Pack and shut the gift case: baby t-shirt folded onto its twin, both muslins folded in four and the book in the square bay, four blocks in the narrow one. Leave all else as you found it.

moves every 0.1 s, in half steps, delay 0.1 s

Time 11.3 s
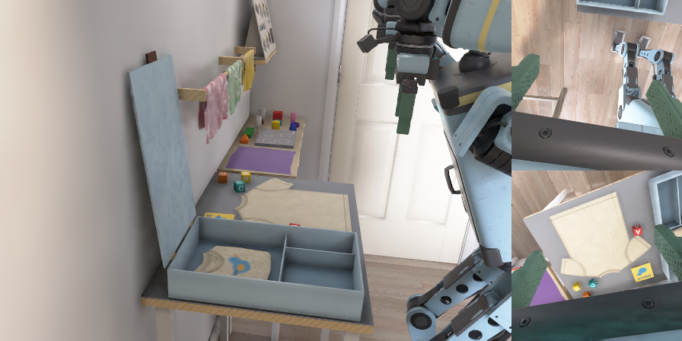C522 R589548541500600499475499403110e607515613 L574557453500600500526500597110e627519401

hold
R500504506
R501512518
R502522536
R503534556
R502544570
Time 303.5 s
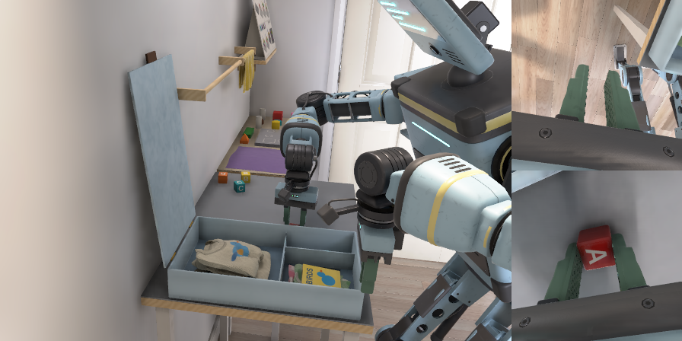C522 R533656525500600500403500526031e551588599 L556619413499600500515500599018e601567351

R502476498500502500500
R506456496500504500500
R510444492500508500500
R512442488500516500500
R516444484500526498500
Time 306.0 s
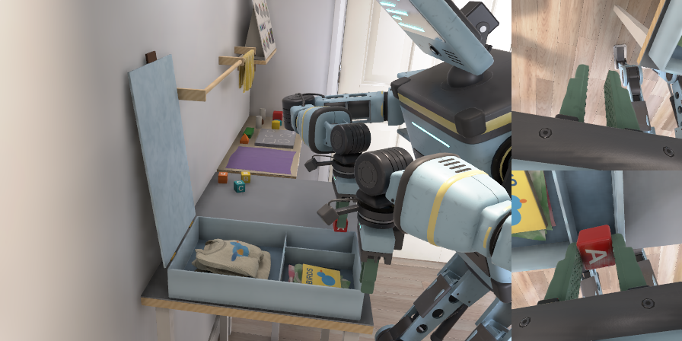C522 R559633494500600500507500600031e537583568 L556619413499600500515500599018e601567351

R512528492498510500500
R504524496
R502514500
R500504500
hold
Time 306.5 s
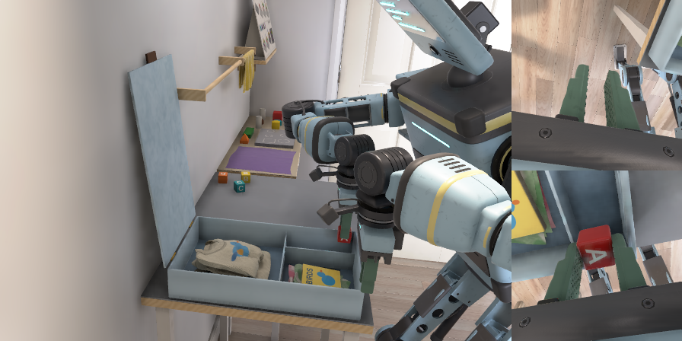C522 R561639493500600500514500599031e537588566 L556619413499600500515500599018e601567351

hold
R500500500
R500504500502502500500
R502508500
R502510500
R502512500
R502512500
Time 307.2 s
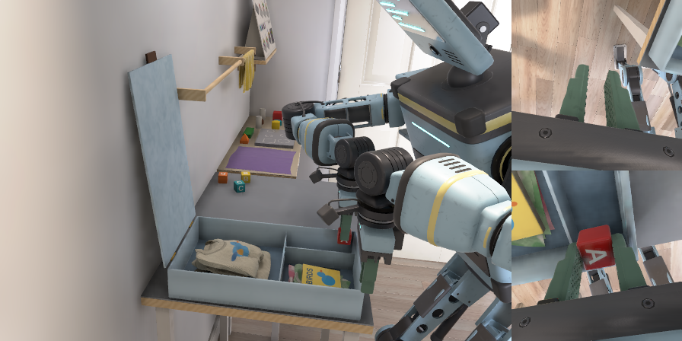C522 R561641493500600500514500599031e537589565 L556619413499600500515500599018e601567351

R502510498500500498500
R502510498
R502510500
R500510500
R500510500
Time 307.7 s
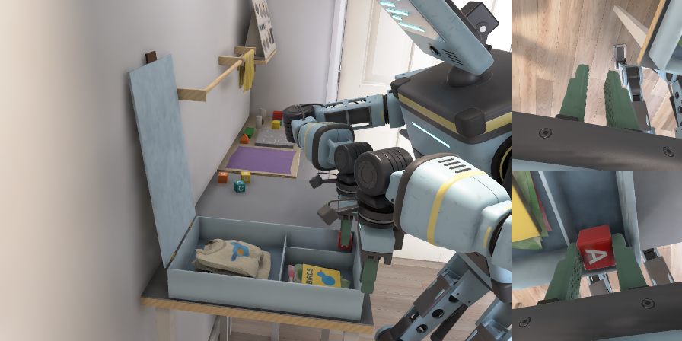C522 R562644493500600501514499599031e538591565 L556619413499600500515500599018e601567351

R500510500
R500512500
R500512500
R500510500
R500510500
